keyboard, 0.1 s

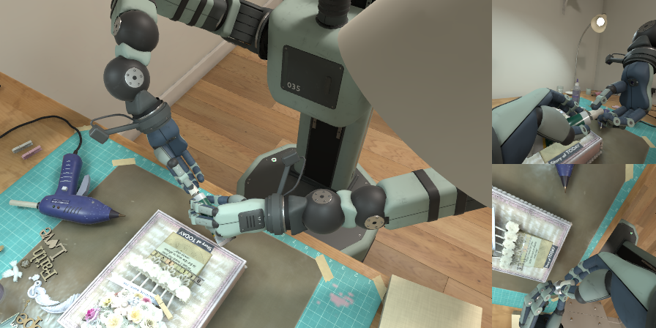R -105 581 429, 56 37 -74, -1 90 45, 6, tips 12 30 105, 18 49 106, 3 49 105, -10 43 102. L -81 593 398, -72 44 54, 69 34 64, 18, tips 13 -22 104, 20 -53 106, 5 -53 105, -9 -36 47. Camera 722, -1 77 63, 100 1 0

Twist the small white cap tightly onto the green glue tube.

R> i7 e5 l8 x6 L> x15
